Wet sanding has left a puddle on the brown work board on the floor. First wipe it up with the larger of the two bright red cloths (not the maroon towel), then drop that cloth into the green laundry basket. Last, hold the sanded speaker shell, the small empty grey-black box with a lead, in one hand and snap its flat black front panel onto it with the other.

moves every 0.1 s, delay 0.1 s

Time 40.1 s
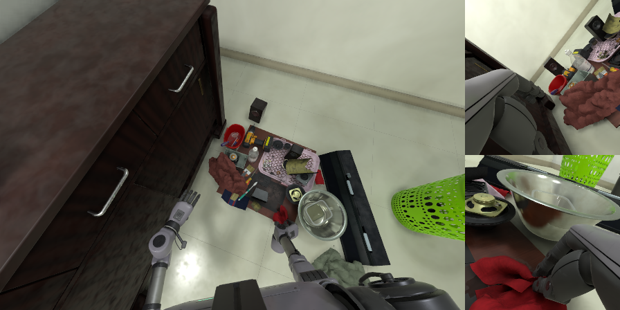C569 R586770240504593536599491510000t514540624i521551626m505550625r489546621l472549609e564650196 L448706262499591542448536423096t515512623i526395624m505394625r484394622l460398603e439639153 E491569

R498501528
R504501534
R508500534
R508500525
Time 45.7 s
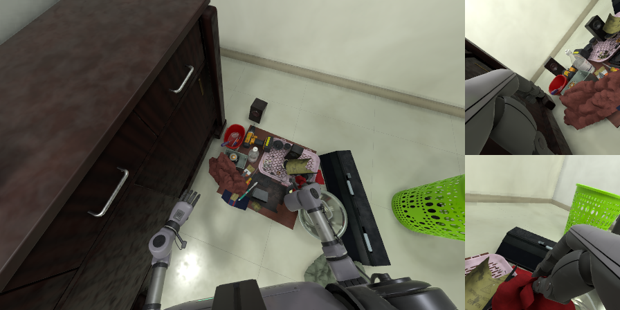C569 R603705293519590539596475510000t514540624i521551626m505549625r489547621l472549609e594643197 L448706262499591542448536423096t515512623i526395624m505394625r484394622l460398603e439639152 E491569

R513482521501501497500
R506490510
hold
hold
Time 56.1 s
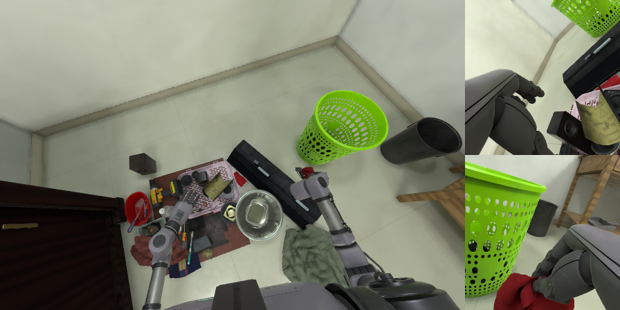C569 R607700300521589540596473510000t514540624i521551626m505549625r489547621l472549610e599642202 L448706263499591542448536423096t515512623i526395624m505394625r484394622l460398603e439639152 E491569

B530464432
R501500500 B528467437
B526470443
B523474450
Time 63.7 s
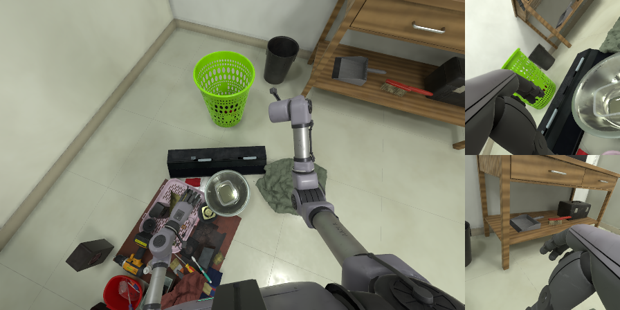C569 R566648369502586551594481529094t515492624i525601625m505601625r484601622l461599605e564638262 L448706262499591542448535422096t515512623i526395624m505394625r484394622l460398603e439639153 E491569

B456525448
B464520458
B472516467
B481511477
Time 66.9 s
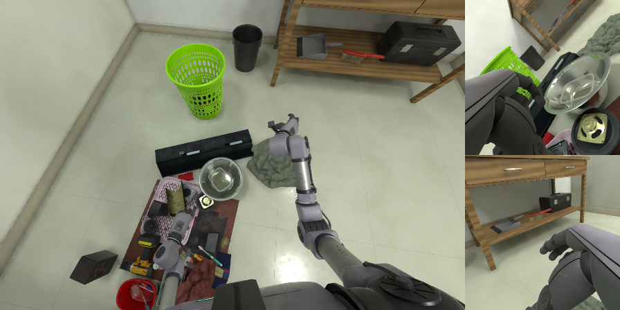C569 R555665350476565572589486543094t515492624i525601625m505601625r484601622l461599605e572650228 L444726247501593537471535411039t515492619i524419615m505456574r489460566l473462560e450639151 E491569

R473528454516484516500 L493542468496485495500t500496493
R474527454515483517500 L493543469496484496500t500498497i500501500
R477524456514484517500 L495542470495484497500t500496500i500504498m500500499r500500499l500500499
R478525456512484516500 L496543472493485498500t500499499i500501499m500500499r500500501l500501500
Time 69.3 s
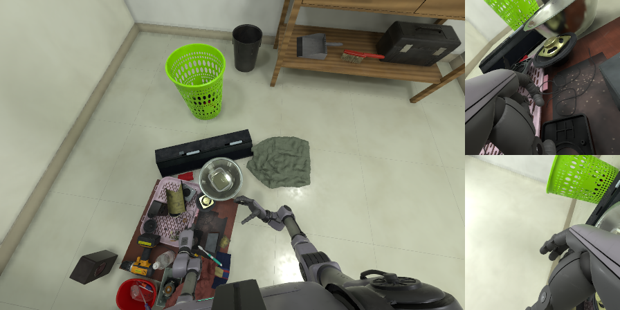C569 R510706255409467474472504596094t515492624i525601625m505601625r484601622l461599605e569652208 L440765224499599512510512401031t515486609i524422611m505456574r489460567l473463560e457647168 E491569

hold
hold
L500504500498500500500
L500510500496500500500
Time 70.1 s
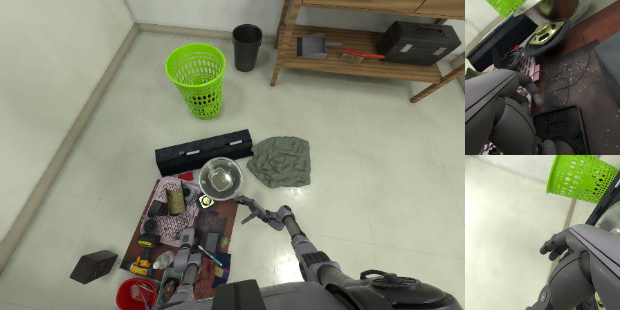C569 R510706255409467474472504596094t515492624i525601625m505601625r484601622l461599605e569652208 L440773224500600503510503401031t515486609i524422611m505456575r489460567l473463560e455650178 E491569

L500508499
L499504498
hold
L500502499
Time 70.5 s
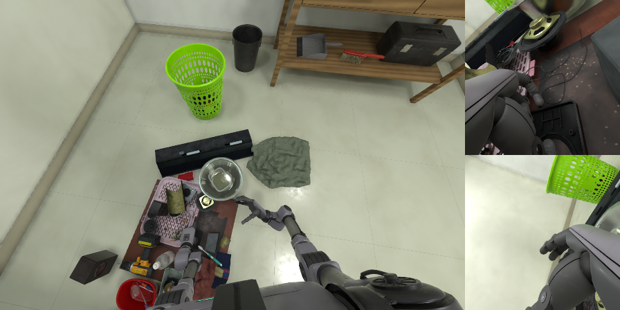C569 R510706255409467474472504596094t515492624i525601625m505601625r484601622l461599605e569652209 L440775225500600502509502400031t516485609i524421610m505456575r489460567l473463560e454651182 E491569

Lt500496500i500504499
Lt500495500i500506499
Lt500495500
L499502500500499500500t500496500i500505500
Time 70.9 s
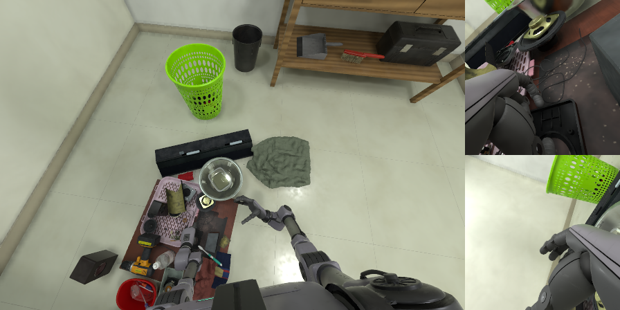C569 R510706255409467474472504596094t515492624i525601625m505601625r484601622l461599605e568652209 L440775224500600502509502400026t515482608i523426610m505456575r489460567l473463560e454651183 E491569

L499501501t500495500i500505500
Lt500497500i500502499m500500499r500500499l500500499
Lt501493499i500505498m500500497r500500497l500500498
Lt501490498i499509496l500500497
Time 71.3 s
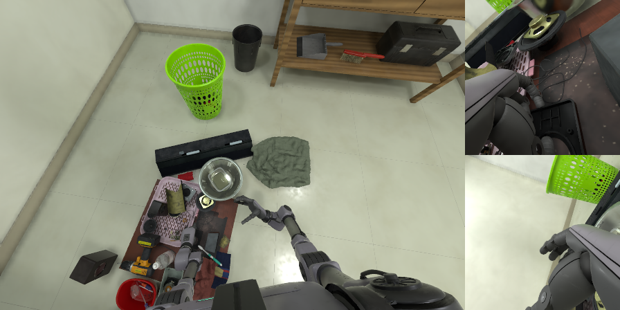C569 R510706255409467474472504596094t515492624i525601625m505601625r484601622l461599605e568652209 L440775224500600502510502400025t515482608i523427609m505456574r489460565l473463559e454651183 E491569

Lt501489498m500500497r500500497
Lt501489498i499510497m500500497r500500497l500500497
Lm500500497r500500497
Lm500500497r500500497l500500498
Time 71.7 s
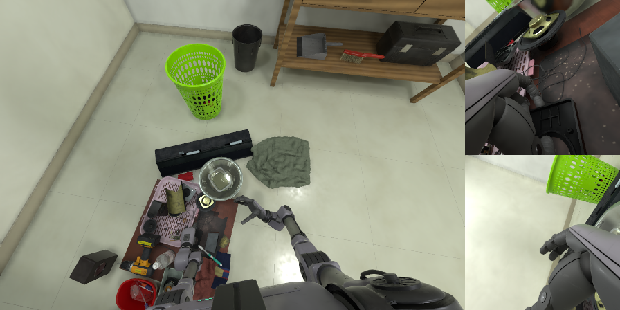C569 R510706255409467474472504596094t515492624i525601625m505601625r484601622l461599605e568652209 L440775224500600502510501400024t515481608i523427609m505456570r489460561l473462556e454651183 E491569

Lm500500497r500500497l500500498
hold
Lm500500497r500499497l500499498
hold
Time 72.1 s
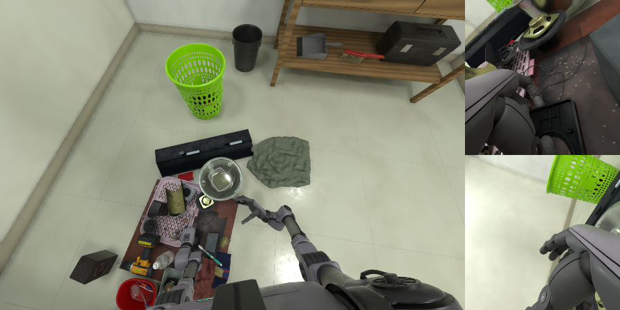C569 R510706255409467474472504596094t515492624i525601625m505601625r484601622l461599605e568652209 L440775224500600501510501400024t515481608i523427609m505456567r489460558l473462554e454651183 E491569

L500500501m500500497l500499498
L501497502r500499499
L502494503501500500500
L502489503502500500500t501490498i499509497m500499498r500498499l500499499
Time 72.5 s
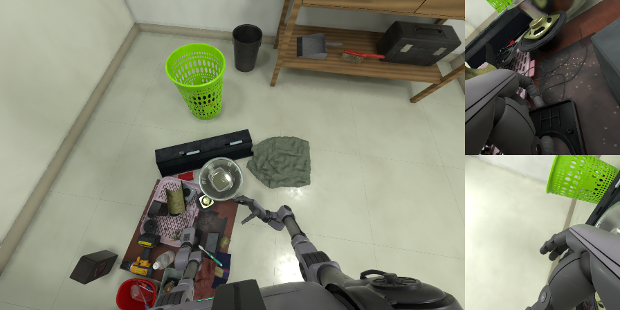C569 R510706255409467474472504596094t515492624i525601625m505601625r484601622l461599605e569652208 L440774225500600502510502400024t515481609i523428609m505456564r488458556l473461552e455651180 E491569

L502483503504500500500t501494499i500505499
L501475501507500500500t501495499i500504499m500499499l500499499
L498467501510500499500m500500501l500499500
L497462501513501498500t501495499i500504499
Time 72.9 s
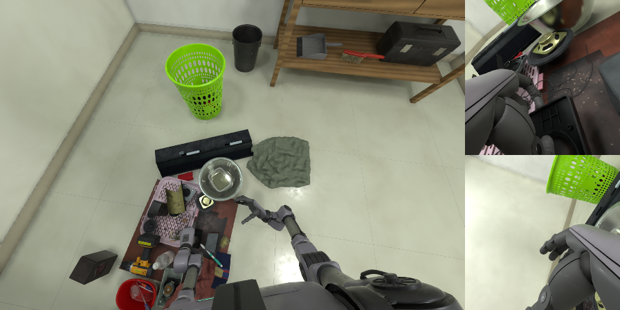C569 R510706255409467474472504596094t515492624i525601625m505601625r484601622l461599605e568652209 L441764226501599511510511401024t515480609i523429609m505455562r488457556l472460551e457647167 E491569

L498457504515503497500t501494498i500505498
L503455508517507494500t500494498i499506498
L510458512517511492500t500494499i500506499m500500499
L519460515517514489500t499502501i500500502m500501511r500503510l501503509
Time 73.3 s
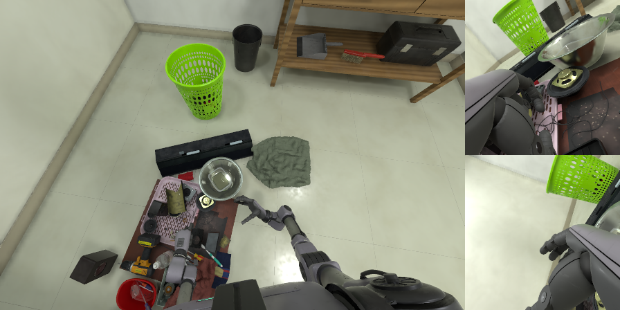C569 R510706255409467474472504596094t515492624i525601625m505601625r484601622l461599605e569652209 L443745230510594533502533406012t516472607i523436607m505455563r488457556l472460551e455641155 E491569

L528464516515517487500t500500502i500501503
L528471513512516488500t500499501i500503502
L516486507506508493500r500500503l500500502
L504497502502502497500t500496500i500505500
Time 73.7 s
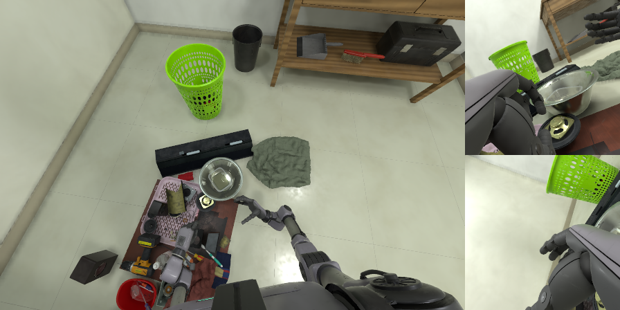C569 R510706255409467474472504596094t515492624i525601625m505601625r484601622l461599605e569652208 L453732236531585543490548413009t516472608i522439610m505456574r489460566l473463560e452640153 E491569

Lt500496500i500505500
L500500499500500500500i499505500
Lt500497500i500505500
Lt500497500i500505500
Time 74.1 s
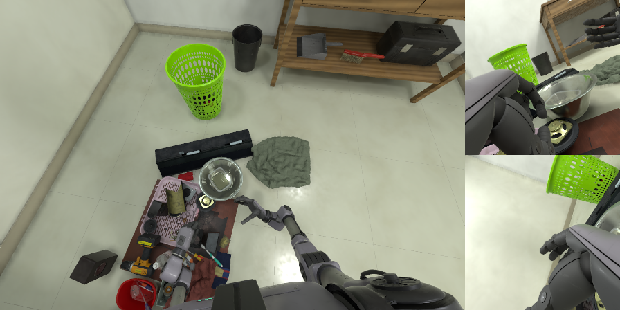C569 R510706255409467474472504596094t515492624i525601625m505601625r484601622l461599605e569652209 L453732236531584544490549413002t516468608i522444610m505456574r489460566l473463560e452640153 E491569

Lt499496500i499505500
Lt500496500i500504500
L499501500t499500500i501493500
L498503499499499501500t500505500i501489500
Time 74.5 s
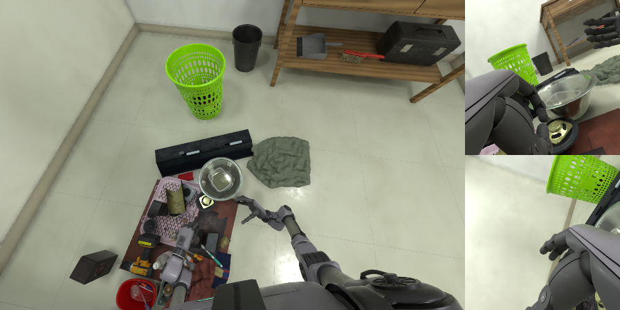C569 R510706255409467474472504596094t515492624i525601625m505601625r484601622l461599605e569652208 L453733236531584544490549413000t516464608i521448610m505456574r489460566l473463560e452640153 E491569

L497507497498497502500t500509500i501486499
L495512494496494504500t500511501i501488500
L492518492494491505500t500511500i501489500
L489524488492489507500t500510500i501489500
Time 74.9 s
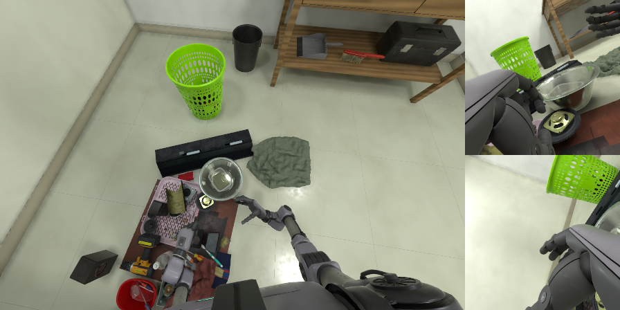C569 R510706255409467474472504596094t515492624i525601625m505601625r484601622l461599605e569652208 L450738234523588541496543410017t515476609i523431610m505456574r489460566l473463560e454641154 E491569

L488528486490488508500t500510501i501491501
L488529486489489507500t500507501
L490530487488491506500
L493530490487493505500t500501500i500499500
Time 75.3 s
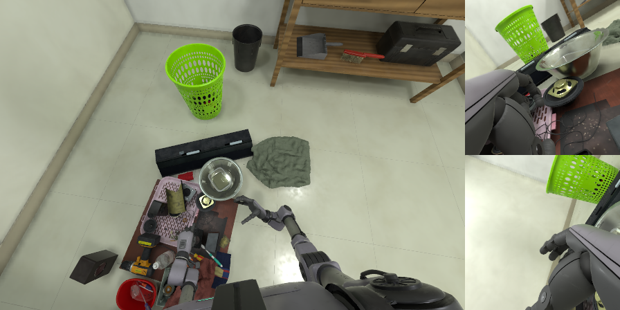C569 R510706255409467474472504596094t515492624i525601625m505601625r484601622l461599605e569652209 L445751227508595529507529404031t515485610i524422611m505456574r489460566l473463560e457642157 E491569

L496528494487496503500
L498524498489498501500
L498519500491499501500
L499512500494500500500
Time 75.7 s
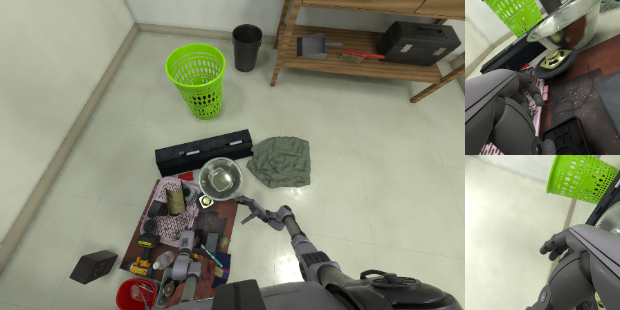C569 R510706255409467474472504596094t515492624i525601625m505601625r484601622l461599605e569652208 L443762225505599514510513401031t515485610i524422611m505456574r489460566l473463560e458646164 E491569

L500507499497500500500
hold
L500501500
hold
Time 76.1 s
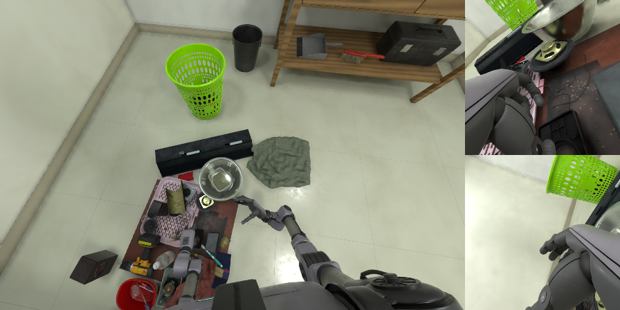C569 R510706255409467474472504596094t515492624i525601625m505601625r484601622l461599605e569652209 L443764224505599511511510401031t515485610i524422611m505456574r489460566l473463560e458646166 E491569

hold
L500504500498500500500
L500510500496500499500
L500516502494501499500
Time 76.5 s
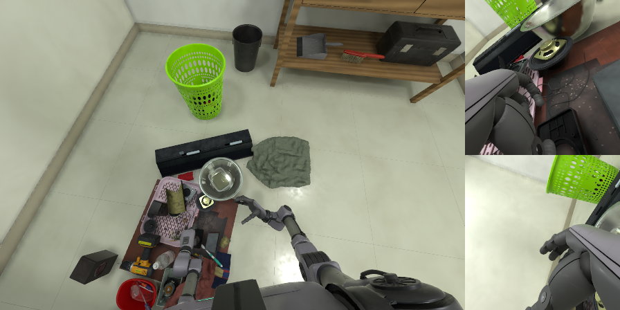C569 R510706255409467474472504596094t515492624i525601625m505601625r484601622l461599605e569652209 L443766224505600508511507401031t515485610i524422611m505456574r489460566l473463560e457647169 E491569

L499520503494501499500
L500518502496500499500
L500512501498500500500
L500507499
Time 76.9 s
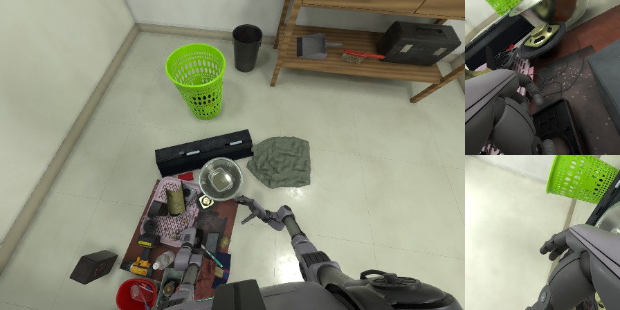C569 R510706255409467474472504596094t515492624i525601625m505601625r484601622l461599605e569652208 L443773225506600502510501401031t515485610i524422611m505456574r489460566l473463560e455650179 E491569

L500505498
hold
hold
L500500501
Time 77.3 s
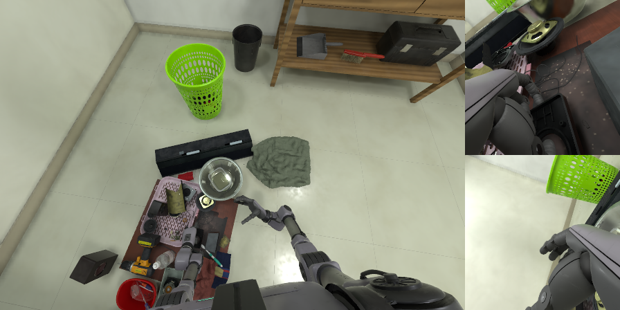C569 R510706255409467474472504596094t515492624i525601625m505601625r484601622l461599605e569652209 L443774225506600502510501400031t515485610i524422611m505456574r489460566l473463560e455651181 E491569

Lt500497499i500503499
Lt500495499i499505499
hold
Li499505500
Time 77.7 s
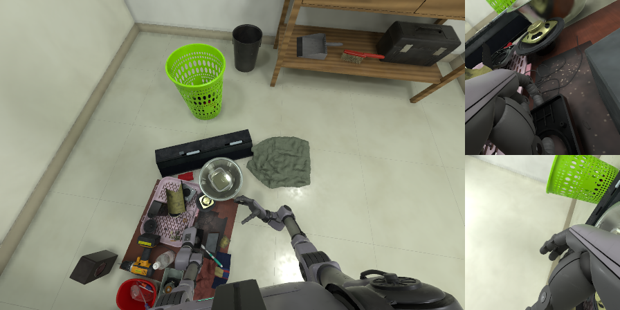C569 R510706255409467474472504596094t515492624i525601625m505601625r484601622l461599605e569652209 L443775225506600502510501400025t515482609i523426610m505456574r489460566l473463560e455651182 E491569

Li500501500
Lt501496499i500504499m500500499r500500499l500500499
Lt501491498i500507497m500500497r500500497l500500497
Lt501489497i499510496
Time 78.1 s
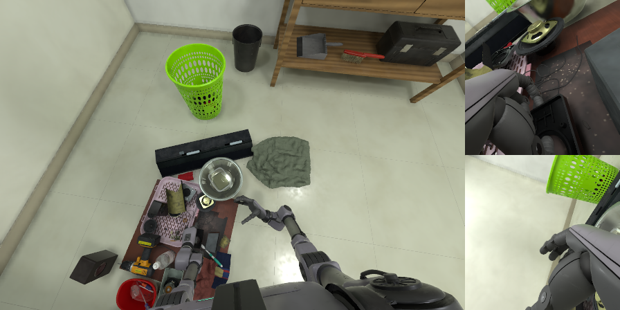C569 R510706255409467474472504596094t515492624i525601625m505601625r484601622l461599605e569652208 L443775225506600502510501400023t515480608i523427610m505456573r489460565l473463559e455651182 E491569

Lt501490498m500500497r500500497l500500497
Lt501490498i499510497m500500497r500500497l500500498
Lm500500497l500500498
Lm500500497r500500497l500500498
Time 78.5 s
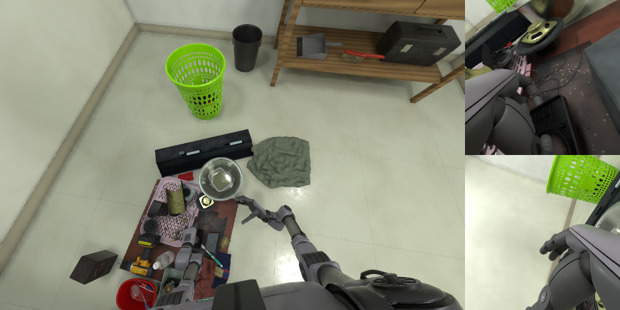C569 R510706255409467474472504596094t515492624i525601625m505601625r484601622l461599605e569652209 L443775225506600502510501400022t515479608i523428609m505456569r489460561l473463555e455651182 E491569

Lm500500497r500499497l500500498
hold
Lm500500497r500499497l500499498
L500499500
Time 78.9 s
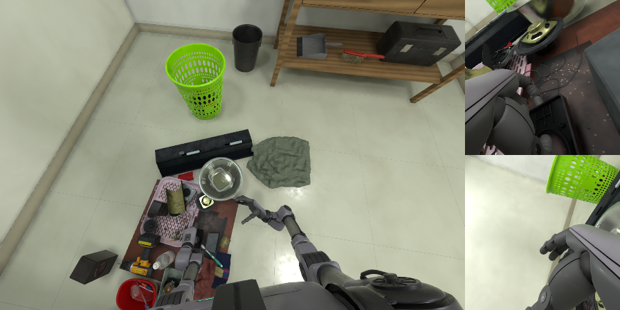C569 R510706255409467474472504596094t515492624i525601625m505601625r484601622l461599605e569652208 L443775225506600502510501400022t514479609i523428609m505456566r488459558l473462553e455651182 E491569

Lm500500497r500499498
L501497500
L501494501m500499498r500499499l500499499
L502488501502500500500
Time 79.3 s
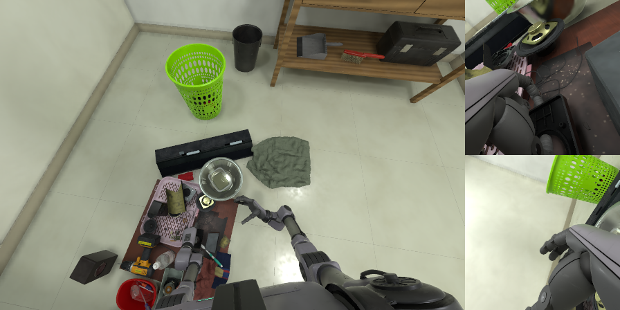C569 R510706255409467474472504596094t515492624i525601625m505601625r484601622l461599605e569652208 L444773225506600502510501400022t514479609i523428609m505456563r488458556l473461552e455650178 E491569

L502482500504500500500
L501476500506499500500
L501471500509499499500
L502465503512501498500
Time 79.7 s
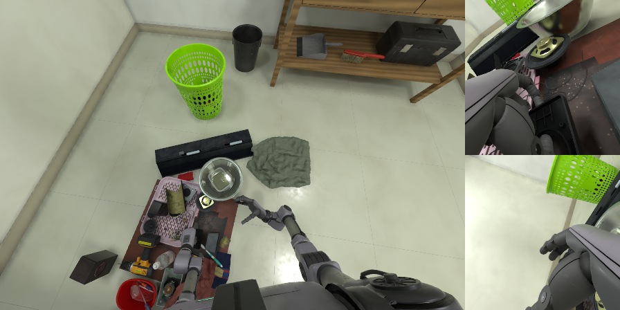C569 R510706255409467474472504596094t515492624i525601625m505601625r484601622l461599605e569652209 L444763226507599511511510401023t514479609i523428609m505455562r488457555l472461551e458646166 E491569

L504460506515503497500
L509457509516505495500
L516456513517509493500
L523458516517513490500
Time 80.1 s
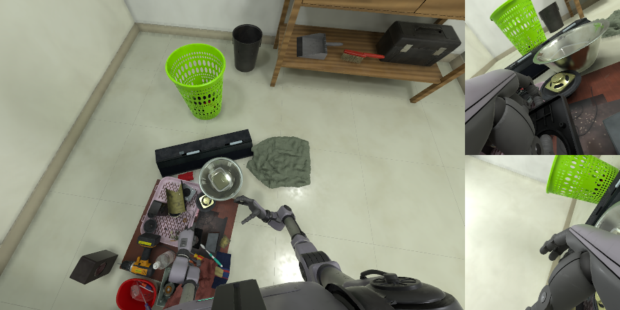C569 R510706255409467474472504596094t515492624i525601625m505601625r484601622l461599605e569652209 L449744230515594531504531405023t514479609i523428609m505455562r488457555l472461551e458640154 E491569

L529460517517516488500
L533464517517518488500
L535468518516518487500
L534470519515518487500
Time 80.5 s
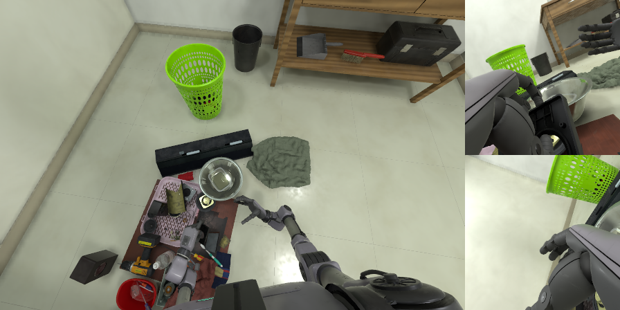C569 R510706255409467474472504596094t515492624i525601625m505601625r484601622l461599605e569652209 L463728238539580546489553416023t514479609i523428609m505455562r488457555l472461551e456640153 E491569

L534470520516518486500
L533471520516517486500
L533470522516518486500
L532469522515518487500
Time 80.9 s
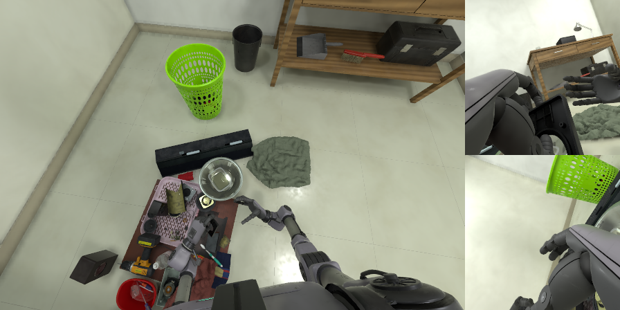C569 R510706255409467474472504596094t515492624i525601625m505601625r484601622l461599605e569652209 L479714247565559548482574435023t514479609i523428609m505455562r488457555l472461551e456645162 E491569

L532467523515518487500
L531468521514517488500
L528471518512515490500
L522477513509513492500t503490497l500499499
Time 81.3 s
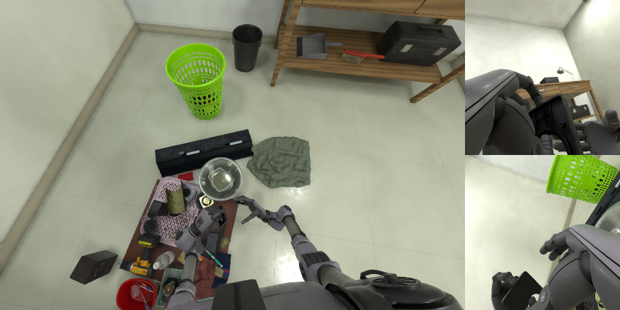C569 R510706255409467474472504596094t515492624i525601625m505601625r484601622l461599605e569652208 L493699255584537540482588456023t514479609i523428609m505455562r488457555l472461551e458649175 E491569

L515485508506509495500
L507492504503505498500
L502497501
hold
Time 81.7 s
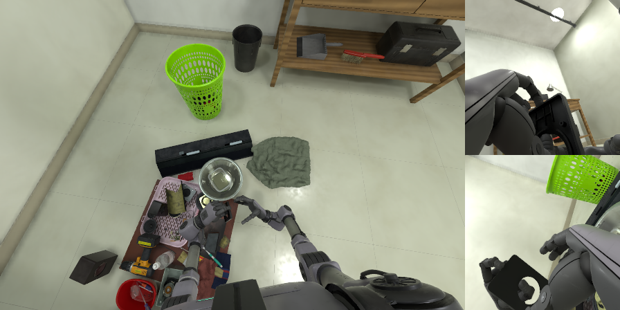C569 R510706255409467474472504596094t515492624i525601625m505601625r484601622l461599605e569652208 L497695257589531534482591463023t516479608i523428609m505455562r488457555l472460550e459650180 E491569

hold
L500500500500500499500
hold
hold
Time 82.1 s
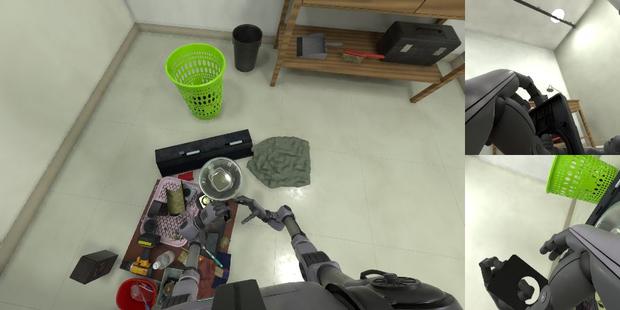C569 R510706255409467474472504596094t515492624i525601625m505601625r484601622l461599605e569652208 L497695257589530534483591463023t516479608i523428609m505455562r488457555l472460550e459650180 E491569

R496499499499500500500
R490498499497501500500
R483497498495502500500
R478496497495502500500
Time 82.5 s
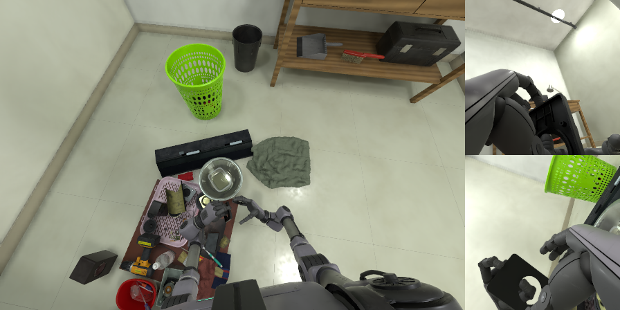C569 R506705255409466477473508596094t515492624i525601625m505601625r484601622l461599605e566652205 L497695257589530534483591463023t516479608i523428609m505455562r488457555l472460550e459650180 E491569

R478494497495502500500
R481494498496501500500
R486495498
R489496498
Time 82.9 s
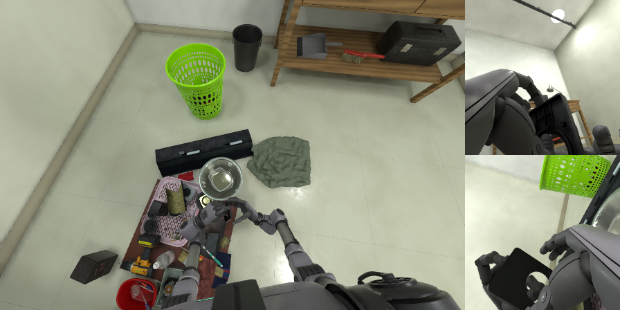C569 R497703254408465480474513596094t515492624i525601625m505601625r484601622l461599605e562651199 L497695257589530534483591463023t516479608i523428609m505455562r488457555l472460550e460650180 E491569

R493497499
R495498499
hold
hold
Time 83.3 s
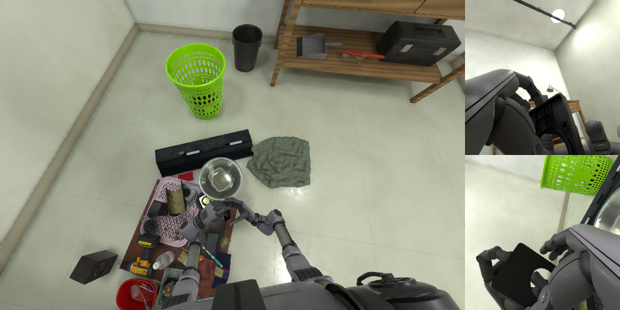C569 R495702253408465480474513596094t515492624i525601625m505601625r484601622l461599605e560651197 L497695257589530534483591463023t516479608i523428609m505455562r488457555l472460550e459650180 E491569

Rt500501500i500496500m500498500r500499500l500499501
Rt500505500i499493500m500494500r500495500l501496502
Ri499493500l501497501
Rt500504500i499493500m500494500r500495500
